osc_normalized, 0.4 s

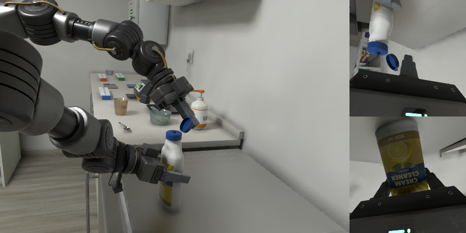R 774 -47 950, 93 11 -34, -12 99 0, 79. L 817 -22 1070, 51 -47 -72, 81 56 20, 0. Camera 555 -634 1278, 31 91 -28, 95 -30 7

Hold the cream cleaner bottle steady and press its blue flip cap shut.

[-0.002, 0.003, 0.002, 0.000, 0.000, 0.000, -0.40, -0.203, -0.104, 0.170, 0.000, 0.000, 0.000, 1.00]
